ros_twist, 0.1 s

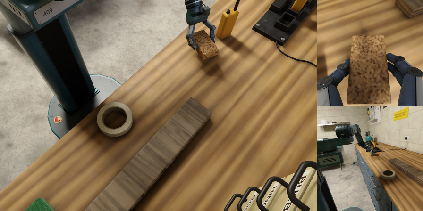R 509 305 947, 66 -29 -69, -41 -91 0, 58, tips 0 -39 122, 10 33 123, -10 33 123. Camera 771 -270 1595, -29 37 -88, 76 65 2

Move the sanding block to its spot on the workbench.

twist: {linear: {x: 0.002, y: -0.017, z: 0.000}, angular: {x: 0.00, y: 0.00, z: 0.00}}
gripper: {position: 0.043}
thumb: {thumb_x: 0.000, thumb_y: 0.000, thumb_z: 0.000}
index: {index_x: 0.000, index_y: 0.000, index_z: 0.000}
middle: {middle_x: 0.000, middle_y: 0.000, middle_z: 0.000}
